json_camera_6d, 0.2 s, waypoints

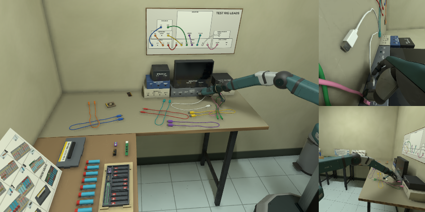R 340 -78 1699, 3 24 97, -99 -10 5, 14, tips 18 28 107, 16 72 110, 6 44 74. Base. Camera 1633, 2 -86 -51
{"arm": {"position": [0.340, -0.078, 1.699], "rotation": [-0.112, 0.966, -0.235, -0.993, -0.101, 0.054], "gripper": 0.014, "thumb": [0.018, 0.028, 0.107], "index": [0.016, 0.072, 0.110], "middle": [0.006, 0.044, 0.074]}, "base": [0.000, 0.000, 0.000]}

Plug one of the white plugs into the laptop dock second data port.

{"arm": {"position": [0.340, -0.085, 1.690], "rotation": [-0.102, 0.965, -0.243, -0.994, -0.092, 0.051], "gripper": 0.015, "thumb": [0.017, 0.028, 0.106], "index": [0.016, 0.069, 0.108], "middle": [0.006, 0.043, 0.075]}, "base": [0.000, 0.000, 0.001]}
